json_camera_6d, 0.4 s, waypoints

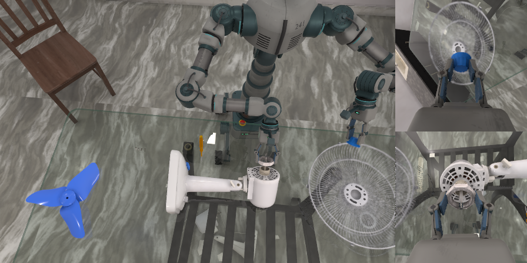R 273 113 1074, 1 92 39, -99 -4 12, 58. L 588 23 1002, 5 87 48, -42 -42 80, 33. Base. Camera 1204, -2 -44 -90
{"right": {"position": [0.273, 0.113, 1.074], "rotation": [-0.126, 0.384, -0.915, -0.992, -0.044, 0.118], "gripper": 0.058}, "left": {"position": [0.588, 0.023, 1.002], "rotation": [-0.906, 0.247, -0.343, -0.420, -0.421, 0.804], "gripper": 0.033}, "base": [0.000, 0.000, 0.000]}

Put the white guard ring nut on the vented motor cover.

{"right": {"position": [0.273, 0.131, 1.082], "rotation": [-0.125, 0.383, -0.915, -0.992, -0.041, 0.118], "gripper": 0.049}, "left": {"position": [0.589, 0.023, 1.002], "rotation": [-0.906, 0.247, -0.343, -0.419, -0.420, 0.805], "gripper": 0.023}, "base": [0.000, 0.000, 0.000]}
